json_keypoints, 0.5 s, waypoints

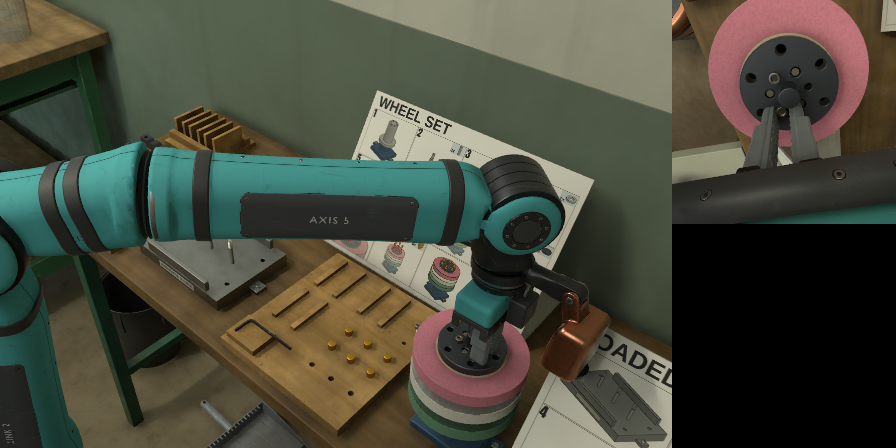R 362 -535 1007, -1 0 -100, 97 -26 -1, 13. Base. Camera -211 -608 1644, 70 34 -62, 44 -90 0
{"arm": {"points": [363.0, -535.0, 1127.4, 346.4, -530.7, 1007.6, 377.9, -539.2, 1007.3]}, "base": [0.0, 0.0, 0.000]}

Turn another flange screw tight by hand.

{"arm": {"points": [358.6, -532.2, 1127.8, 349.9, -521.5, 1007.8, 367.0, -543.1, 1007.8]}, "base": [0.1, 0.2, 0.000]}
